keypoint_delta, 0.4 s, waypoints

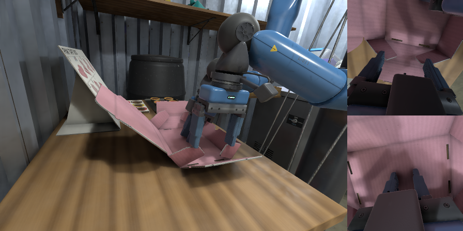R 64 229 473, -34 94 -11, -35 -2 94, 35. L 104 169 336, -7 100 -3, 94 7 33, 87. Base. Camera 1068, 2 32 95, 100 -7 0

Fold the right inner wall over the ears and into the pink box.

R500513498503503501500501509 L498506501506500502498501499 B500500500
